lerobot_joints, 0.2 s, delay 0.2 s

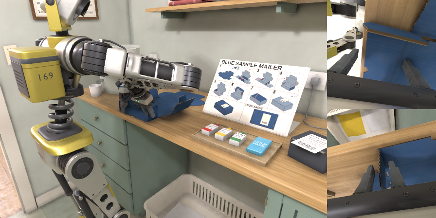R joints 72 34 -102 131 -141 88 101, 353 -88 900, 44 0 -90, 0 100 0, 32. L joints 82 33 -105 107 -95 69 -16, 368 83 880, -9 -11 -99, 100 -1 -9, 97. Torso joints 458. Base. Camera -281 -837 1304, 65 67 -36, 71 -70 -2
{"right_j1.pos": 72.1, "right_j2.pos": 34.1, "right_j3.pos": -102.1, "right_j4.pos": 130.6, "right_j5.pos": -141.3, "right_j6.pos": 88.1, "right_j7.pos": 101.2, "right_grip.pos": 29, "left_j1.pos": 82.1, "left_j2.pos": 33.1, "left_j3.pos": -105.0, "left_j4.pos": 107.3, "left_j5.pos": -95.5, "left_j6.pos": 69.2, "left_j7.pos": -15.7, "left_grip.pos": 89, "t1.pos": 457.9, "forward.pos": 0.0, "left.pos": 0.0, "turn_left.pos": 0.0}

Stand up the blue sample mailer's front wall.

{"right_j1.pos": 72.3, "right_j2.pos": 34.4, "right_j3.pos": -101.9, "right_j4.pos": 130.0, "right_j5.pos": -140.9, "right_j6.pos": 87.5, "right_j7.pos": 100.6, "right_grip.pos": 29, "left_j1.pos": 81.2, "left_j2.pos": 32.7, "left_j3.pos": -105.1, "left_j4.pos": 105.4, "left_j5.pos": -93.9, "left_j6.pos": 69.1, "left_j7.pos": -17.5, "left_grip.pos": 89, "t1.pos": 457.2, "forward.pos": 0.0, "left.pos": 0.0, "turn_left.pos": 0.0}
